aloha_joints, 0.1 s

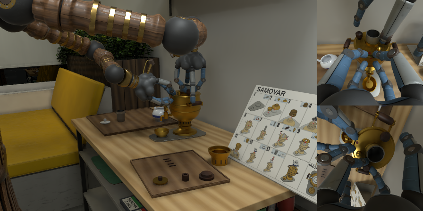R joints 29 76 -82 88 78 -85 84, 763 -37 225, 8 20 -98, 89 -45 -2, 13, tips 0 -18 177, 115 0 177, -7 15 175, -121 0 176. L joints 31 72 -116 124 -3 -94 -123, 685 15 196, 90 -1 -43, 30 -71 64, 30, tips 0 24 179, 23 1 178, 0 -25 179, -25 0 179. Torso joints 389. Base. Camera 38 -1150 451, 44 87 -22, 89 -46 -4
[0.536, 1.249, -2.017, 2.160, -0.057, -1.640, -2.140, 0.15, 0.000, 0.024, 0.179, 0.023, 0.001, 0.178, 0.000, -0.025, 0.179, -0.025, 0.000, 0.179, 0.508, 1.319, -1.429, 1.541, 1.353, -1.489, 1.466, 0.06, 0.000, -0.018, 0.177, 0.115, 0.000, 0.177, -0.007, 0.015, 0.175, -0.121, 0.000, 0.176, 0.389, 0.000, 0.000, 0.000]

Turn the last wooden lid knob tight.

[0.541, 1.250, -2.014, 2.160, -0.048, -1.635, -2.141, 0.15, 0.000, 0.025, 0.179, 0.023, -0.006, 0.178, 0.000, -0.025, 0.179, -0.025, 0.000, 0.178, 0.508, 1.322, -1.427, 1.542, 1.353, -1.494, 1.470, 0.00, 0.000, -0.015, 0.175, 0.115, 0.000, 0.177, -0.007, 0.010, 0.173, -0.120, 0.000, 0.176, 0.389, 0.000, 0.000, 0.000]
